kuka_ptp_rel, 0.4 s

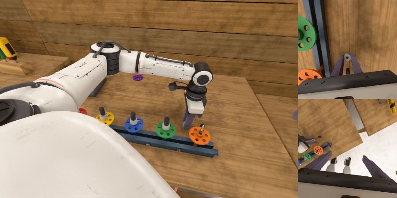R joints 117 15 -98 71 -65 98 -124, 504 -70 292, 0 0 -100, 0 -100 0, 128. L joints 81 44 -92 90 83 -82 1, 501 241 22, 0 0 -100, 72 69 0, 27. Torso joints 340. Base. Head 49 42. Camera 125 63 516, 49 56 -67, 75 -66 0

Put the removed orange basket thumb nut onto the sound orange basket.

R: PTP_REL {A1 0.40, A2 -0.31, A3 0.20, A4 -0.85, A5 0.27, A6 0.65, A7 -0.35}
L: PTP_REL {A1 10.05, A2 0.72, A3 1.79, A4 2.64, A5 7.18, A6 -8.60, A7 38.67}
L: GRIP(0.1)
SET_torso({t1 -5.7})
